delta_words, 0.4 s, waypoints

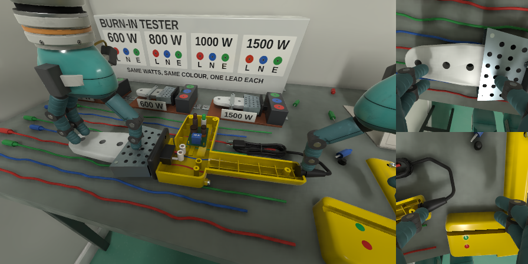R 223 187 129, 8 100 2, 91 -6 -41, 91, tips 0 -55 144, 12 53 147, -12 53 147. L -161 180 200, -8 100 2, 98 9 -16, 89, tips 0 54 144, 12 -53 147, -12 -53 147. Base. Head 14 40. Camera 247, 0 64 77, 100 0 0

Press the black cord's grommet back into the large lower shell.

R right 3 down 14 near 4 tipnear 2 tipright 3 close 1t500501503i500500500m500500500 L left 6 down 15 near 3 tipleft 3 open 1t500501502i500500500m500500499 B500500500
